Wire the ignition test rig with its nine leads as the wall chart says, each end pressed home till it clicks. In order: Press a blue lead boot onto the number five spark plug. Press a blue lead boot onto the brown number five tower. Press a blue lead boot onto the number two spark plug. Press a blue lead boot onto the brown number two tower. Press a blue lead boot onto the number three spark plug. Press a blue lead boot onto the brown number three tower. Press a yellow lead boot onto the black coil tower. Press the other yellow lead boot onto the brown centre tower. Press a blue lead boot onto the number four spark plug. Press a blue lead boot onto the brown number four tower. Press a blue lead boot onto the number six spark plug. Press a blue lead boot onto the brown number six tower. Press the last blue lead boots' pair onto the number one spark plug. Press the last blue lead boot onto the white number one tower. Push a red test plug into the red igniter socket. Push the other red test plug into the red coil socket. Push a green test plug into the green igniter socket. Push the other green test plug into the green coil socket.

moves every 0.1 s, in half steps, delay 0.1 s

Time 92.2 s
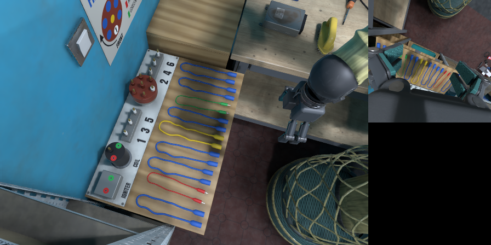C569 R576662319499600500485500401112e644510350

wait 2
R498500496
R495502492499500497500
R493504489500498496500
R488506486499498495500e477514512
R486508480499498495500e471520517
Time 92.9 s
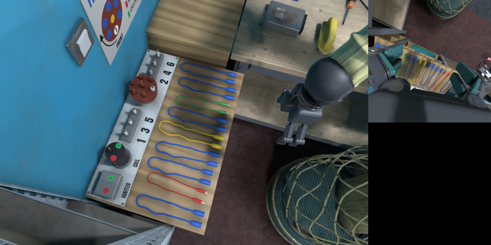C569 R575662317501600500486500401112e642511350

R484508476498498492500e466524517
R481508474499498490500e460528516
R477510469499498490500e456532518
R476510467497496489500e454536519
R474510466497496489500e450540521
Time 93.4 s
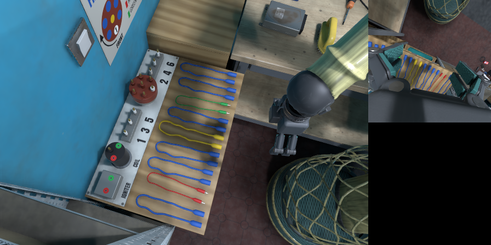C569 R570665310510600498488500401112e633518354

R472510465497498489500e446546523
R471512463497498486500e443552524
R468510464497498486500e443556524
R467510466497500486500e444560527
R468508469497500486500e444564527
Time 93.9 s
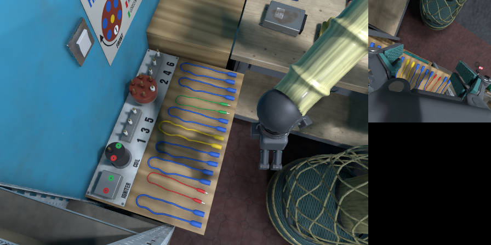C569 R561667301522597496490498401112e619530360

R467508470498500485500e446568528
R466508475498502485500e447570526
R464510478497502486500e451572526
R465508484497502486500e453574528
R467508489498504485500e456576527
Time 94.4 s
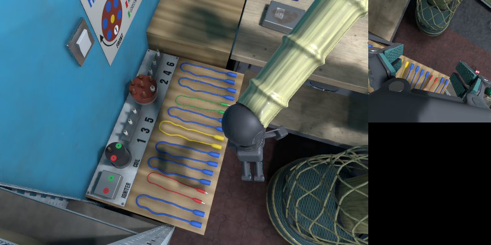C569 R551670294537593493489497401112e602552369

R465508495498506485500e459576524
R466510498498506485500e465576523
R467510504498504485500e468574522
R470512507498504487500e472572523
R470512510498506487500e476570520
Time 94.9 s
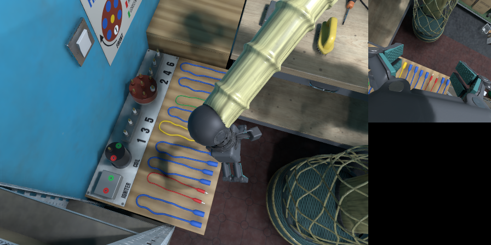C569 R543672294548587490484497401112e594568374

R474512512499506486500e480566518
R476512516500506488500e481562516
R480514518500506488500e484556514
R482512517499506490500e487550513
R485510517499504490500e489544510
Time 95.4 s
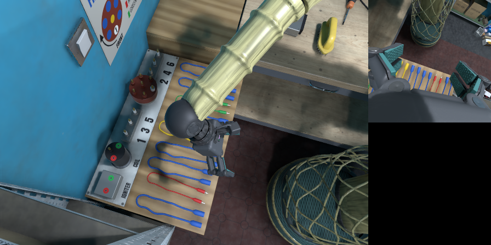C569 R536675299557581486478499402112e589586379

R488510516501504491500e492538509
R490510513501502494500e495534509
R492506509500502496500
R496506507
R498502503
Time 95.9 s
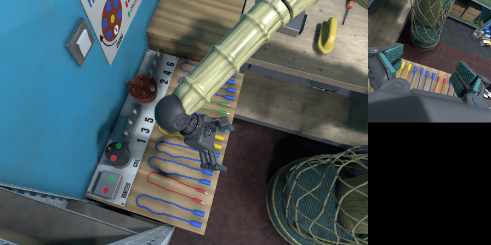C569 R533678303562577484476500403112e587595381

hold
hold
R500502500
R500512500e499520502
R501528498e499536502
R500542500e500546500
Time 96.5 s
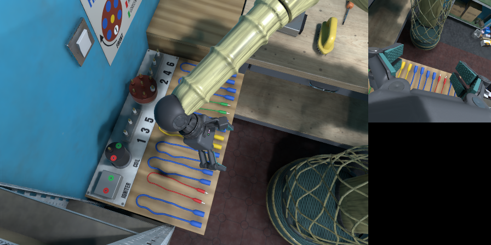C569 R533680303562577485476500403112e587597382

R500550500e498548499
R501556498e498552499
R501552498e498550499
R500548500e498546499
R500542500e498542499
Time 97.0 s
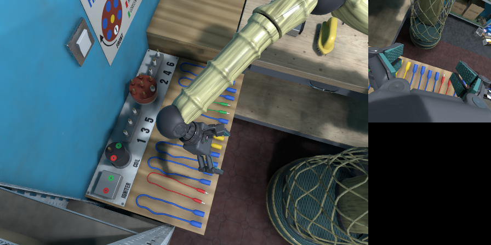C569 R533694303562577484476500403112e587610382

R500538500e498538499
R500532500e500534500
R501534498e500536500
R501536498e500538500
R500536500e500538500
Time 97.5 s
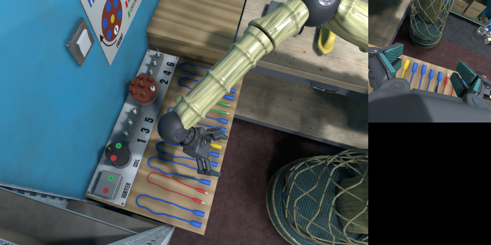C569 R533704303562577484476500403112e587620382

R500528500e502534501
R500514500
hold
hold
hold
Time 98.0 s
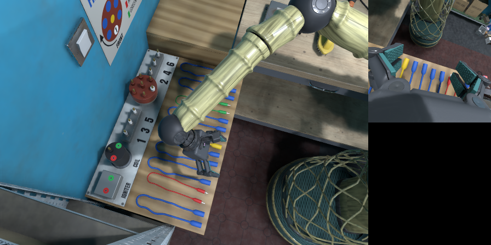C569 R533709303562577484476500403112e587627382

hold
R501530498499502497460
R501556498498502496460
R500546500499500497460
R500516500500500500465
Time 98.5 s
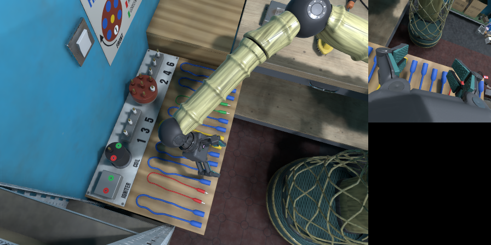C569 R533716303563576483475500403086e586630381

hold
R503500499500500500500
hold
hold
hold
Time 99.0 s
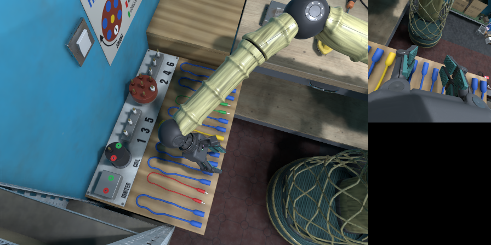C569 R533717303563576483475500403064e586631381

hold
hold
R500512500500500500460e499514502
R501526498
R503542499
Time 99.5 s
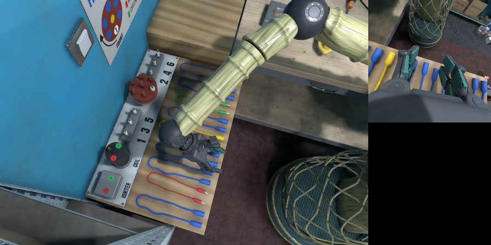C569 R533719303563576483475500403050e586632381

R501548498498498499500
R503544499
R500534500500500500500e497524501
R499516502
R500506500
